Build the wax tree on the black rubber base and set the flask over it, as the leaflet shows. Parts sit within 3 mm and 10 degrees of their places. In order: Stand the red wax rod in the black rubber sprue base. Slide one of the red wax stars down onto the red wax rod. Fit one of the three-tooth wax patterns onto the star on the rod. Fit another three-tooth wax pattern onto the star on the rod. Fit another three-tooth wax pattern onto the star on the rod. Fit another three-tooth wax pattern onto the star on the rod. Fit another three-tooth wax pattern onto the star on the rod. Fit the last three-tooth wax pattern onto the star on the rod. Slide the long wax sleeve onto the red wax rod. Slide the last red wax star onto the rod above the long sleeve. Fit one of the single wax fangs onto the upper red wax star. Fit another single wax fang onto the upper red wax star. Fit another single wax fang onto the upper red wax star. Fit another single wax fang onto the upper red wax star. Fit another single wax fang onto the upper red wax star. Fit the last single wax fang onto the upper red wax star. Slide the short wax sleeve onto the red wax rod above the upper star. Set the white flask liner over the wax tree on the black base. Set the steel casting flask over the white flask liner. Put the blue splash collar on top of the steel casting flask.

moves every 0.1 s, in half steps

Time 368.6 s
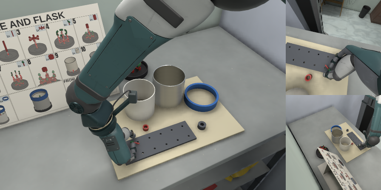C547 R490643333528581552514550415009t520516625i520541615m506540564e524521313

hold
hold
hold
Rt500501500
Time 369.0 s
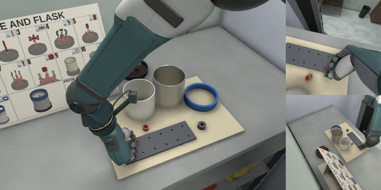C547 R490643333528581552514550415008t519518625i520541615m506540564e524521313

hold
Rt500501500
Rt500502500
hold
hold
Rt500502500
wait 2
Rt500502500
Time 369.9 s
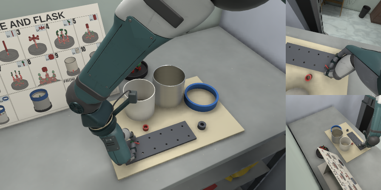C547 R490643333528581552514550415004t520521625i520541615m506540564e524521313

hold
hold
Rt500502500
hold
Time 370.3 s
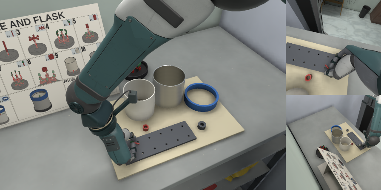C547 R490643333528581552514550415003t520523625i520541615m506540564e524521313

hold
Rt501501500
hold
hold
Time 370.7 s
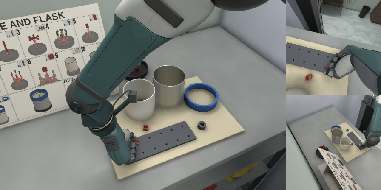C547 R490643333528581552514550415002t521523625i520541615m506540564e524521313

hold
Rt501501500
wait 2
Rt500502500
R497500500
R494500501500498500500
R493500502499496502500
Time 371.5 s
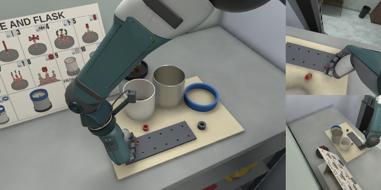C547 R489642333528581552515550415002t521524625i520541615m506540564e524521313

R492500501499494502500
R493500502497490500500
R497500500494482501500
R502498501492474501500
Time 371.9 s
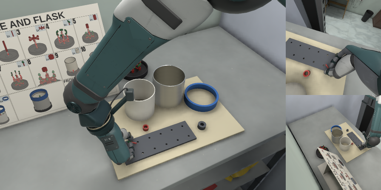C547 R488642333522583552523547415002t521524625i520541615m506540564e523521313

R503498503486464501500
R502498504486462501500
R503498503487468500500
R502498501491480498500
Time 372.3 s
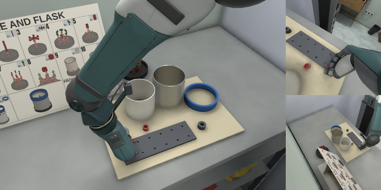C547 R488642334509587548543540419002t521524625i520542616m506540564e524520313

R502498501496490499500
R500500500
hold
hold
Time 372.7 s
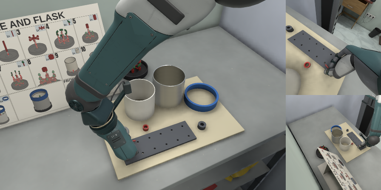C547 R488642334508588547545539420002t521524625i520542616m506540564e524520313

R500500503497494500500
R502498504493488499500
R501498506493484499500
R501500506493486499500
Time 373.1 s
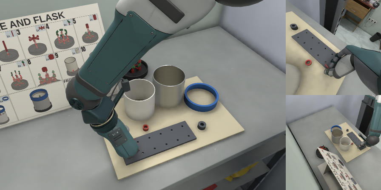C547 R488642334504590544552536423001t521525625i520542616m506540564e524520314

R502500504496492499500t499502500
Rt500502500
R500500500
hold
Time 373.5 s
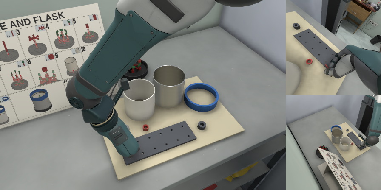C547 R488642335504590543554535423001t521525625i520542616m506540564e524520314

Rt501497500i500498499
hold
Rt502496500
Rt501497500
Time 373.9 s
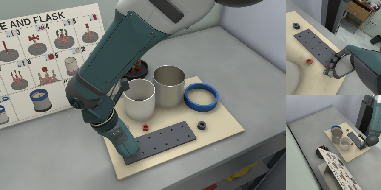C547 R488642335504590543554534423003t522522625i520540615m506540564e524520314

Rt500497500
Rt499497500
Rt499497500
Rt499497500
Rt499497500
hold
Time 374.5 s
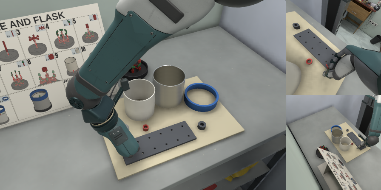C547 R488642335504590543554534423009t521516625i520540615m506540564e524520314

Rt499498500
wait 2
R500500500500500497500t500502499i500500499
R500500497499502494500
R497502497500510487500
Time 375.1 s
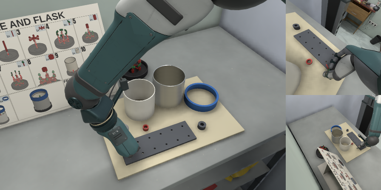C547 R488642335506590543554533423008t521517625i520539614m506540564e524521314

R497502497502516478500
R494504498504522470500
R494504498504522467500
R496504499504518473500
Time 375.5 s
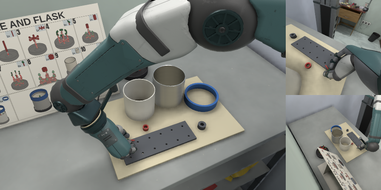C547 R488642334529586542549525416007t521518624i520540614m506540564e523537314

R497502497504510483500
R500502497
R500504497501502498500
hold
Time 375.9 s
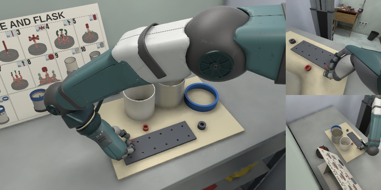C547 R488643334538583542546522414007t521518624i520540614m506540564e523547313

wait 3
R502500501t500501500
R502502501
hold
hold
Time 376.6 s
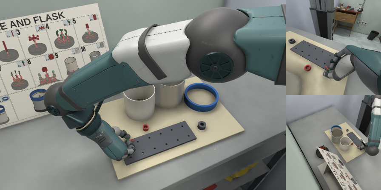C547 R488643334538582542546523414006t521518624i520539613m506540564e523547313

Rt499502500
hold
hold
Rt500502500
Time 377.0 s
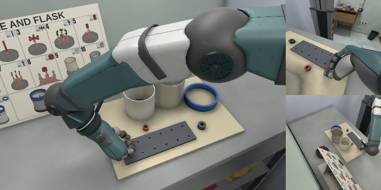C547 R488643334538583542546523414005t520520624i520539613m506540564e523547313

hold
hold
hold
Rt501501500
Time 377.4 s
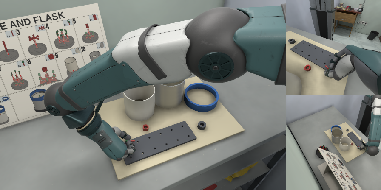C547 R488643334538583542546523414004t520521624i520539613m506540564e523547313

hold
hold
Rt501501500
hold
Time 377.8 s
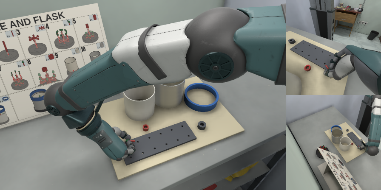C547 R488643334538583542546523414004t521521624i520539613m506540564e523547313

hold
R500500503t500502500
hold
hold
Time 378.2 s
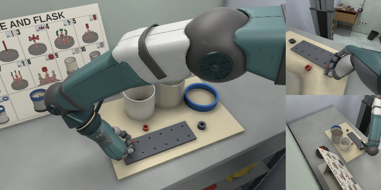C547 R488643334538583542546523414003t522522625i520539613m506540564e524547313

hold
hold
R500498500
R500494500
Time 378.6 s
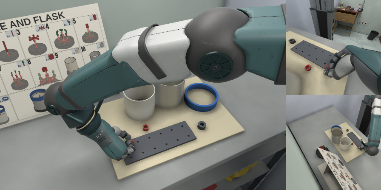C547 R488643334538583542546522414003t522522625i520540614m506540564e524547313

R500494500502504501500
R500494500507508504500
R501496498514514509500
R501496496521522512500
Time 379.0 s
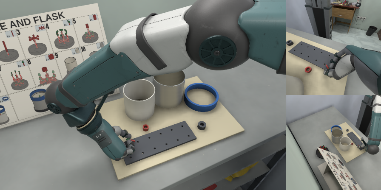C547 R488642334538581545538530413003t522522625i520540614m506540564e523541313

R504494493527532517500
R506494489529538521500
R509494489528540523500
R510496490524538522500
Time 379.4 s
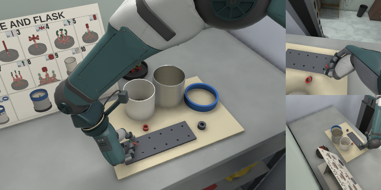C547 R489641331540577551508552415003t522522625i520540614m506540564e523526312

R511496493517530517500
R508498496511520512500
R504500498505510507500
hold
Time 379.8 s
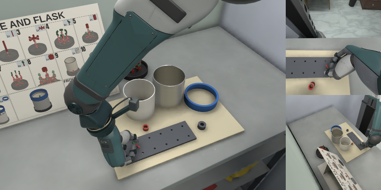C547 R490640330540576551493558419003t522522625i520540614m506540564e524518312

hold
hold
R503498500503498513500
R504496498505494525500
R508492496510492539500
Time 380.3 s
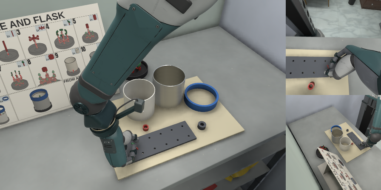C547 R490640330533578553490559420002t521523625i520540614m506540564e525513311

R512494495514490550500t500502500
R519494490518486564500
R523496485521484572500
R524498483524484574500
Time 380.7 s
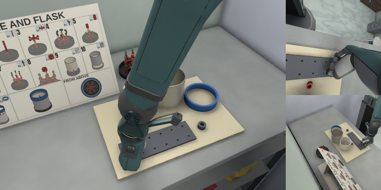C547 R492639329494577564471560425001t522524625i520540614m506540564e530498309

R523500485524484571500
R519504487522486562500
R513506490521490551500
R507504495515492538500
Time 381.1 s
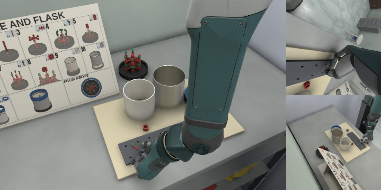C547 R495639326458554573452554431000t522525625i520540614m506540564e527503309

R504504498511496527500
R501504498506498515500
hold
hold
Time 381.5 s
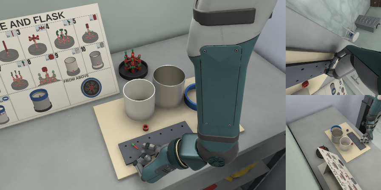C547 R495639326450545574446551433000t522525625i520540614m506540564e525509309

hold
R500486500t499500500
R499474502498502499500
R493478505489508488500
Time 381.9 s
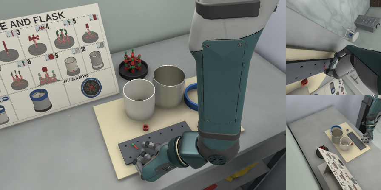C547 R495636326451545574446551433000t521525625i520540614m506540564e526506309

R487490510477516474500
R480496515468526461500
R476498517462536451500
R474500520462544446500
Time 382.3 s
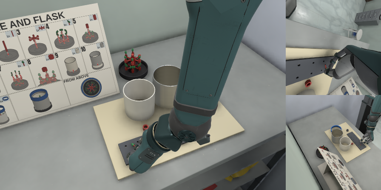C547 R492636329478569569447551432000t521525625i520540614m506540564e531496309

R471504520464548442500
R472504518470544445500
R475504515478536454500
R483508512487528466500
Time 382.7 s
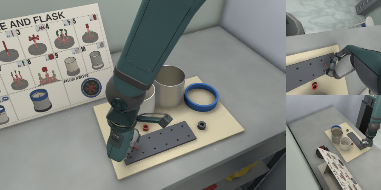C547 R488637332526581552447557437000t521525625i520540614m506540564e529501312

R491512508491520477500
R496510505
R499504502498502496500
hold
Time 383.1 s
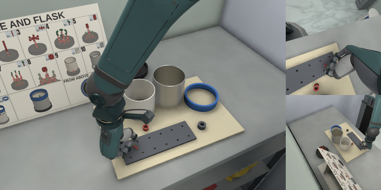C547 R488639333539580546448560439000t521525625i520540614m506540564e527507313

R501500498500500500500
Rt500493500
R500500500
hold
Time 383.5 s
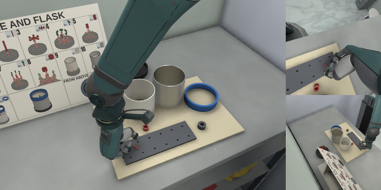C547 R488639333539580546448560439005t520520625i520540614m506540564e527507313

hold
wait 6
R500506500502498504500
R501510498502498510500
R501512498502498510500
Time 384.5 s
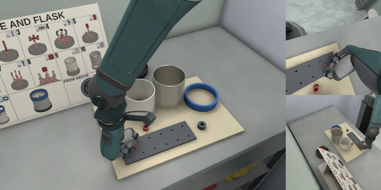C547 R488640333536581547447559439007t520518625i520540614m506540564e527507313

R498510499502498507500
R500510500
R500508500
hold
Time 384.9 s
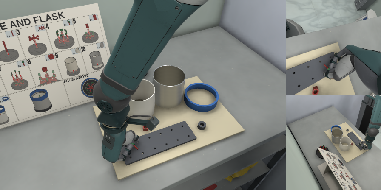C547 R487642332534581548446558440007t520518625i520539613m506540564e527507313

R500504500
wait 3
Rt499502500
hold
Ri500501500
Rt499502500
Ri500501501
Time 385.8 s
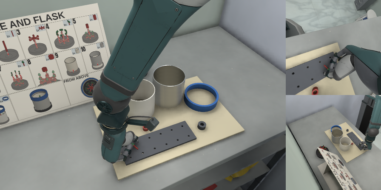C547 R487643332533581548446558440004t519520625i519538612m506540564e527508313

Rt500502500
Rt500502500
R502502501
Rt500502500
Rt500502500
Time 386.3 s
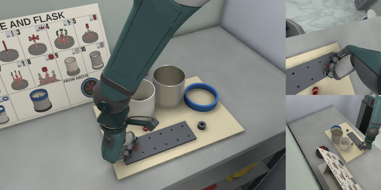C547 R487643332533581548446558440002t519522625i519538612m506540564e527508313

hold
Rt500502500
Ri500501500
Rt500502500
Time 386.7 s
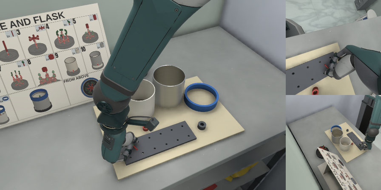C547 R487643332534581548446558440000t520524625i519538612m506540564e527508313

Rt501502500
hold
Rt501502500
hold
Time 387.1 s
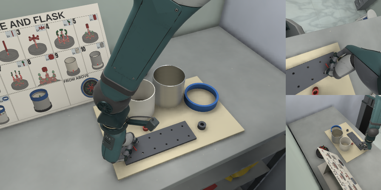C547 R487643332534581548446558440000t520525625i519537612m506540564e527508313

Rt501496500i501501501
Rt500496500i501502501
Rt500496500
Rt501496500
hold
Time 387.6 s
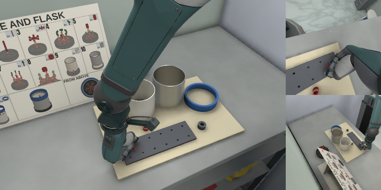C547 R488643332534581548446558440003t521520625i520537611m506540564e527508313

hold
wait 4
R497498500i501505505
R496496499500502500500
R497496500498510496500i501506505
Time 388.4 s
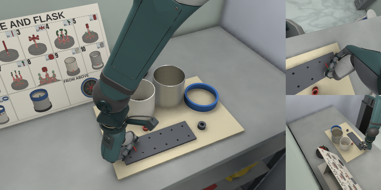C547 R487642332534581547445558440006t521519625i520540614m506540564e527508313

R499498502497518495500i503506505
R500498503498524493500i503505505
R499496504498524493500
R499498502498514496500i502502502
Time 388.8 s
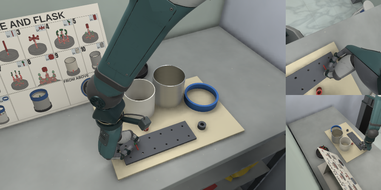C547 R487641333545580539439560448008t521519625i522543619m506540564e527509314

Ri500499499
Ri499498497
Ri498498497
R502498501i498498498
R502492501t499500500i499500500
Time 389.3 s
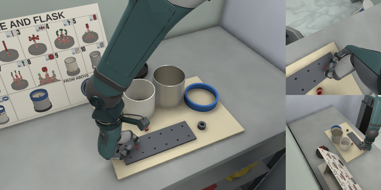C547 R487641332545580539439560448007t521519625i521541616m506540564e527509314

R500488500500502500500
R500490503502508501500
R503494505502514504500
R505498509502522510500
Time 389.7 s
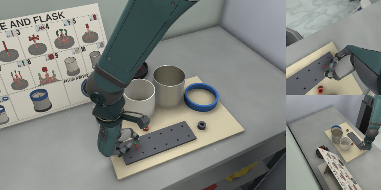C547 R488639333546581537435559452007t521519625i520541616m506540564e527507314

R504498511503526513500
R504498511503526513500
R504500508502520510500
R503500505501512506500
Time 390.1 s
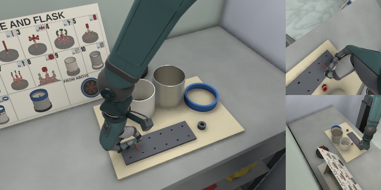C547 R488639335545584531424554465007t521519625i520541616m506540564e529505316

hold
hold
hold
Rt500499500
hold
hold
Rt500499500
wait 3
R500500500
hold
hold
